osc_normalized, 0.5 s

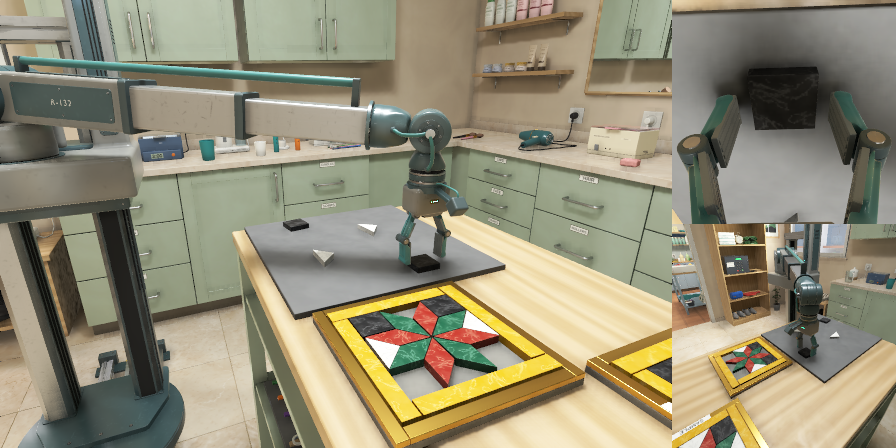R 508 716 38, -1 0 -100, 1 -100 0, 64. Base. Camera 1094 316 346, -88 34 -33, 37 93 -3

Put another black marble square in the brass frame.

[0.000, 0.001, -0.005, 0.000, 0.000, 0.000, 0.16, 0.000, 0.000, 0.000]
